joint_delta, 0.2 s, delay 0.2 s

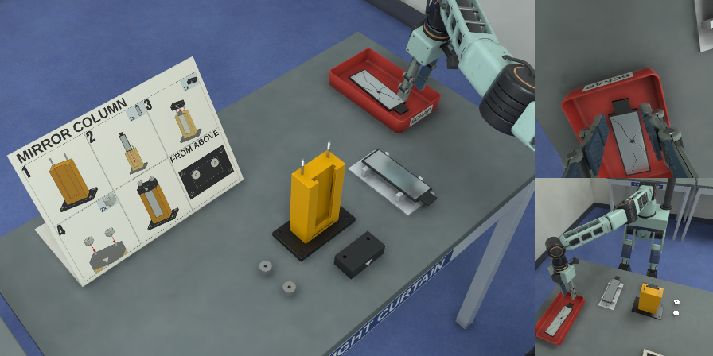R joints 1 82 -72 45 -102 -75 -40, 711 -260 102, 17 -2 -98, 9 100 -1, 44. Torso joints 358. Base. Camera 85 799 1128, 48 -45 -75, -69 -73 0

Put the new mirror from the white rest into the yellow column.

R337384482835522525243500 B500500500
